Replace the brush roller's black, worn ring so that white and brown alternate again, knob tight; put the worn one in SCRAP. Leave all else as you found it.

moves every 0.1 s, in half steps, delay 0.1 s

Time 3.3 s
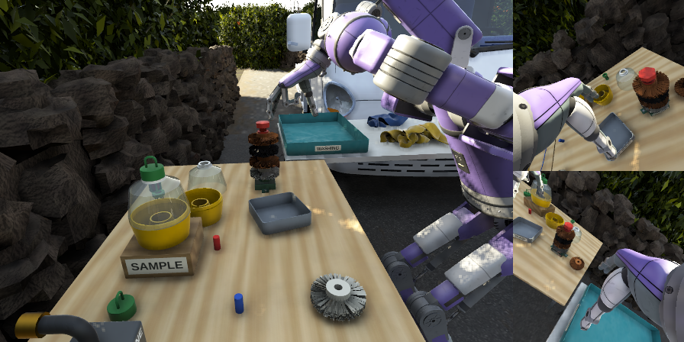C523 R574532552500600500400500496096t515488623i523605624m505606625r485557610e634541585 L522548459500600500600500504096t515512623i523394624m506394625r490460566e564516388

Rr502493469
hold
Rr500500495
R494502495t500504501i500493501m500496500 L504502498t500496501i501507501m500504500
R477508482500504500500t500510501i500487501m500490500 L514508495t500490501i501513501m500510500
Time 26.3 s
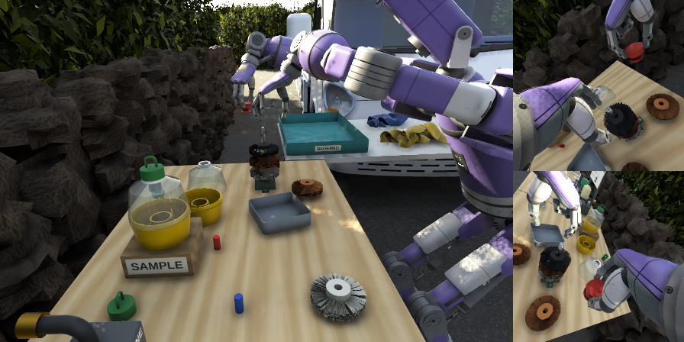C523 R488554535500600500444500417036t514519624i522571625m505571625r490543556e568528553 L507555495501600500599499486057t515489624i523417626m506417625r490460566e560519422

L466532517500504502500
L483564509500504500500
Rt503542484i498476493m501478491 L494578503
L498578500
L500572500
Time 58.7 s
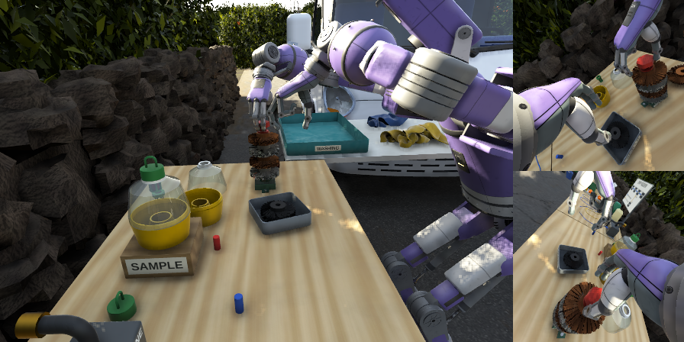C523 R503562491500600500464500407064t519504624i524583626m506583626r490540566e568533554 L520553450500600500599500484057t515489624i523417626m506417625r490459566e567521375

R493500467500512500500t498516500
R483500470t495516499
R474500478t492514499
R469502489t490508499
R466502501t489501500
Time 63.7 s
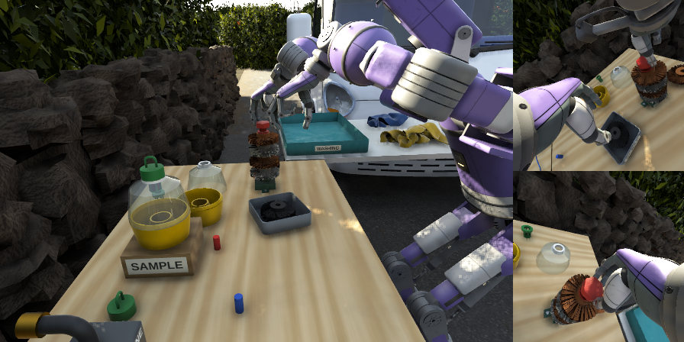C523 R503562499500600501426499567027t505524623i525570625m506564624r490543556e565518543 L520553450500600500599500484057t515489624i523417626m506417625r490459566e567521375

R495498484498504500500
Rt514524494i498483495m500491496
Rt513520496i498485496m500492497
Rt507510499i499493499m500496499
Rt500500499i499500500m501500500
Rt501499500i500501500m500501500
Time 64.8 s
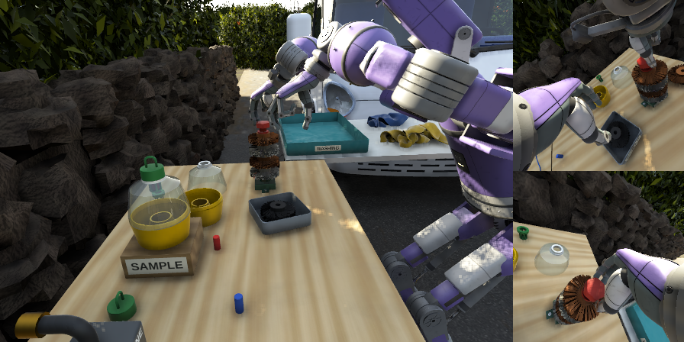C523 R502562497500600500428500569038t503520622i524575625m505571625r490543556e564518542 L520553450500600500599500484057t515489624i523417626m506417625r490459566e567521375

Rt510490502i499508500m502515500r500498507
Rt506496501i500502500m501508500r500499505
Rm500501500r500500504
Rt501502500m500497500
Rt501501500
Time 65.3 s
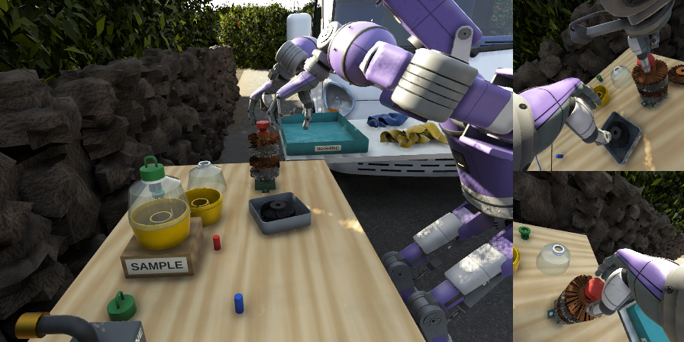C523 R502562497500600500427500569058t514510624i524583625m506584625r490541565e564518542 L520553450500600500599500484057t515489624i523417626m506417625r490459566e567521375

hold
R500500500500496500500
R500500500500490500500
R500500500500464500500
R500500500500428500500t500501500i500499500
R500500502500404500500t500507500i500494500m500494500e538526574
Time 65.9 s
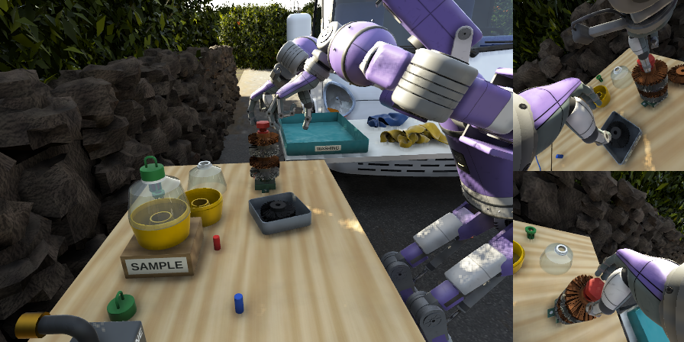C523 R502562497500600500416500554057t515511624i524583625m507583625r490541566e567519548 L520553450500600500599500484057t515489624i523417626m506417625r490459566e567521375

R500500502498398500500t500512500i500488500m500489500
R500500502498422500500t500512500i500488500m500489500
R500498500500462502500t500510500i500488500m500489500
Rt500507499i499496499m500498499
Rt501524494i498488497m499491497r500500498
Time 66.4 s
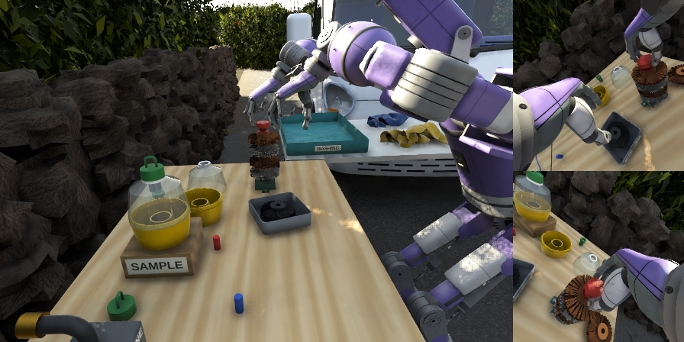C523 R502562497499600501400499495039t515519625i524573626m506573626r490541566e573523558 L520553450500600500599500484057t515489624i523417626m506417625r490459566e567521375

Rt503539485i497481494m499484493r500500497
Rt504541484i498479494m500482493
R500500500498516500500t504542483i498475493m500479492r500500497
R500500500498540500500r500500497
R498500498500560498500e475488464
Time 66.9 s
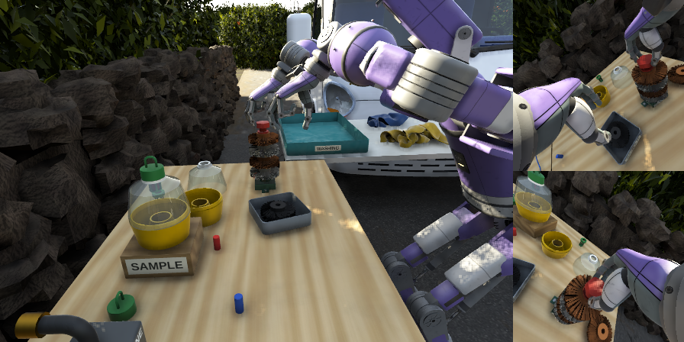C523 R502562497500600499400500503036t513521624i525573626m506573625r490541562e572522556 L520553450500600500599500484057t515489624i523417626m506417625r490459566e567521375

R500500500502566498500t509542483m499478492r500500497
R500500502500566500500
R502500504500566500500t518542483i495479493r500501497
R501500506502552500500t522540484i494481493
Rt524538486i494482494m499479492r500501498
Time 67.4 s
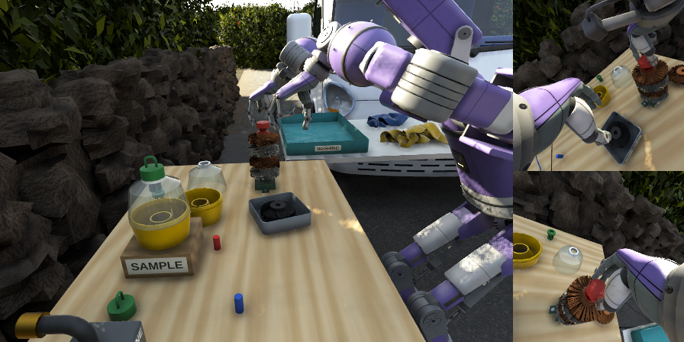C523 R502562497499600499416500554032t501524622i528569625m506573625r490541557e566518545 L520553450500600500599500484057t515489624i523417626m506417625r490459566e567521375

Rt526536487m499480493r500501499
Rt528535487m499481493r500501499
R502498500498504498500t524534488i495482494m499484494
Rt511517497i497491498m500494498
Rt497500499i500499500m501502500r500499500
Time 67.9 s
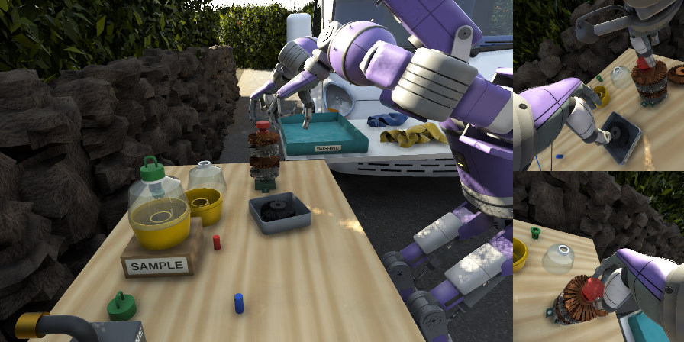C523 R502562498499600500420500560033t505523623i527571625m506570625r490543556e566518545 L520553450500600500599500484057t515489624i523417626m506417625r490459566e567521375

Rt497499499i500499500m501503500
Rt498499500i500500499
Rt500498500i500501500m500502500
Rt500497500i500502500m500503500
Rt506491500i499508500m500509500r500499504
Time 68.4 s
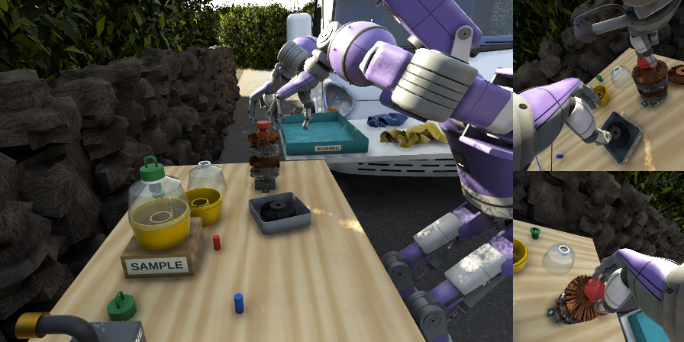C523 R502562497500600500420500561039t502520623i527573625m507575625r490542556e565518544 L520553450500600500599500484057t515489624i523417626m506417625r490459566e567521375

Rt509492501i498509500m500510500r500499505
Rt510495501i497505500m500506500r500498506
Rt507500501i498500500m499500500r500499506
R500490500t504495501i499504500m500503500
R500474500t502492500i500508500m500507500r500501503
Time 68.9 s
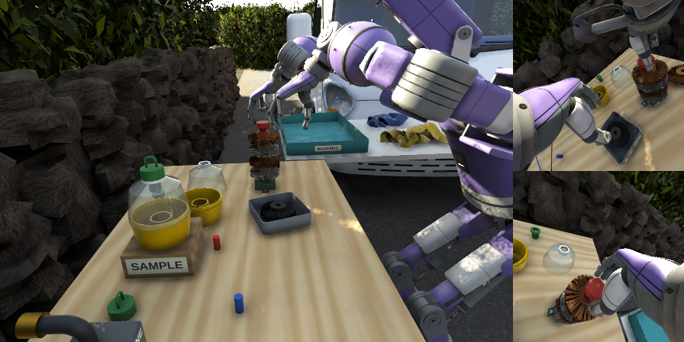C523 R502562497500600500420500561054t513512624i524581625m506583625r490540564e566518544 L520553450500600500599500484057t515489624i523417626m506417625r490459566e567521375

R502456504500494500500t501493500m500506500
R503444510500482500500r500500501e515486515
R510448529500474500500
R516462552500470500500i499501500
R520478568500468500500
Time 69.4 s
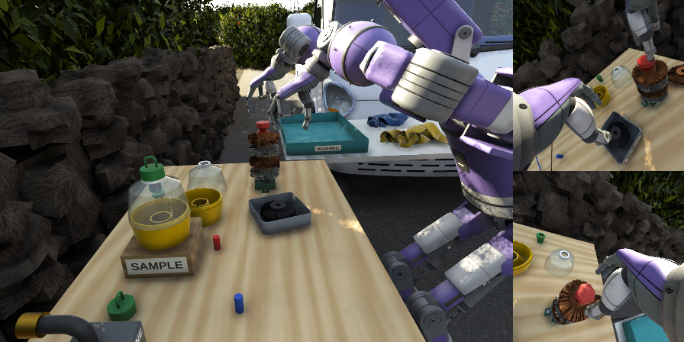C523 R504551501500600500413500550069t515505624i524589625m506589625r490540566e571515551 L520553450500600500599500484057t515489624i523417626m506417625r490459566e567521375

R522488574500466500500
R522492572500466500500
R522494572500466500500e557532565
R517494562500472500500e544530548
R512498545500480498500
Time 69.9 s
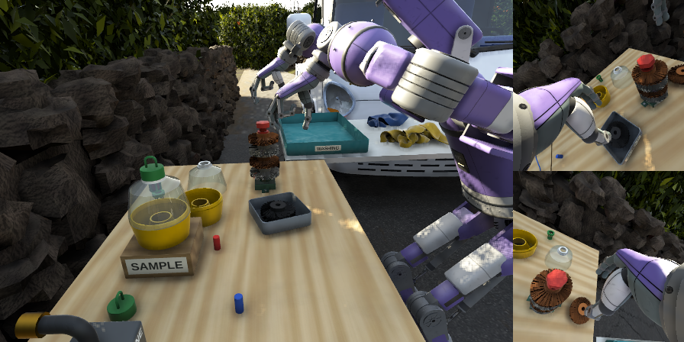C523 R509548520499600500402500522070t515504624i523589625m506589625r490540566e585521568 L520553450500600500599500484057t515489624i523417626m506417625r490459566e567521375

R506498527500488500500
R503498510
hold
hold
hold
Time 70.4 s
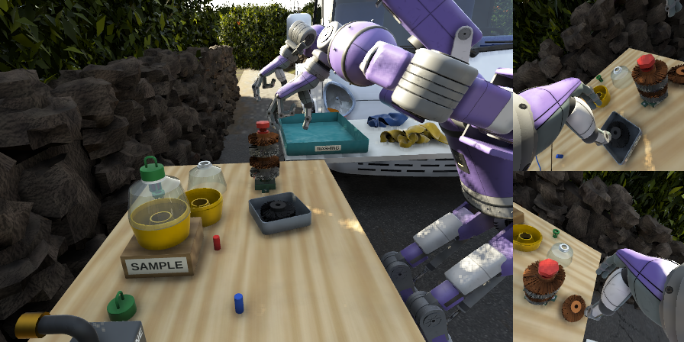C523 R511547524500600500401500514070t515504624i523589625m506589625r490540566e588523570 L520553450500600500599500484057t515489624i523417626m506417625r490459566e567521375

hold
hold
hold
hold
hold
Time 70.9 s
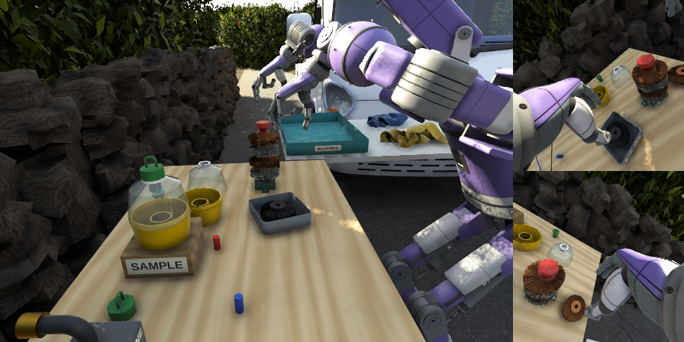C523 R511547524500600500401500514070t515504624i523589625m506589625r490540566e588523570 L520553450500600500599500484057t515489624i523417626m506417625r490459566e567521375

hold
hold
hold
hold
hold
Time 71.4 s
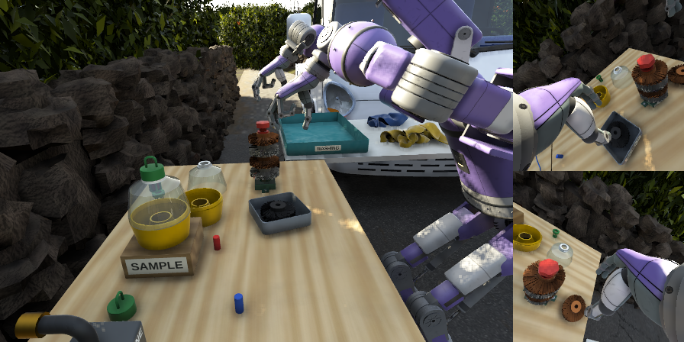C523 R511547524500600500401500514070t515504624i523589625m506589625r490540566e588523570 L520553450500600500599500484057t515489624i523417626m506417625r490459566e567521375

done
